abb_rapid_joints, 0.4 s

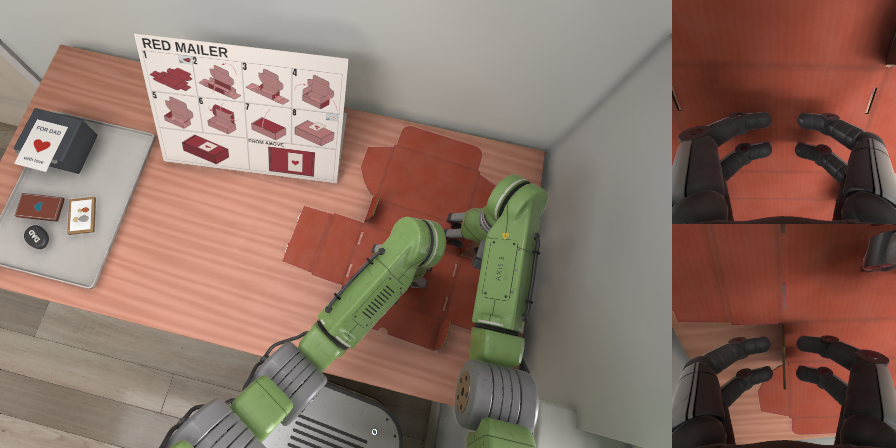R joints -7 40 5 53 141 119 57, 637 -125 49, 0 2 -100, -1 100 2, 25, tips 18 -21 131, 18 21 131, -18 21 131, -18 -21 131. L joints -24 24 4 75 135 127 69, 528 2 17, 1 0 -100, 0 100 0, 25, tips 18 21 131, 18 -20 130, -18 -21 130, -18 20 130. Torso joints 720. Base. Camera 304 70 981, 28 9 -96, 34 -94 1
T_ROB_R: MoveAbsJ [-7.0,39.7,4.6,52.6,140.9,118.7,56.6], vmax, fine, tool0;
T_ROB_R: g_MoveTo 25.2;
T_ROB_R: Set_thumb [18.5,-20.6,130.8];
T_ROB_R: Set_index [18.4,20.6,130.8];
T_ROB_R: Set_middle [-18.4,20.8,130.6];
T_ROB_R: Set_ring [-18.4,-20.7,130.9];
T_ROB_L: MoveAbsJ [-23.7,24.0,3.6,74.7,134.6,127.2,68.6], vmax, fine, tool0;
T_ROB_L: g_MoveTo 24.7;
T_ROB_L: Set_thumb [18.5,20.5,130.6];
T_ROB_L: Set_index [18.4,-20.2,130.0];
T_ROB_L: Set_middle [-18.4,-20.5,130.2];
T_ROB_L: Set_ring [-18.4,20.4,130.5];
Set_torso [719.8];
Set_base [0.0,0.0,0.0];

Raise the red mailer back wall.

T_ROB_R: MoveAbsJ [-7.1,39.9,4.6,52.2,139.8,118.9,56.5], vmax, fine, tool0;
T_ROB_R: g_MoveTo 24.9;
T_ROB_R: Set_thumb [18.5,-20.5,130.8];
T_ROB_R: Set_index [18.4,20.4,130.7];
T_ROB_R: Set_middle [-18.4,21.1,131.1];
T_ROB_R: Set_ring [-18.4,-20.1,130.6];
T_ROB_L: MoveAbsJ [-24.0,24.8,1.1,72.0,138.6,120.5,73.0], vmax, fine, tool0;
T_ROB_L: g_MoveTo 25.1;
T_ROB_L: Set_thumb [18.6,21.2,131.2];
T_ROB_L: Set_index [18.4,-20.5,130.2];
T_ROB_L: Set_middle [-18.4,-20.8,130.3];
T_ROB_L: Set_ring [-18.4,20.3,130.6];
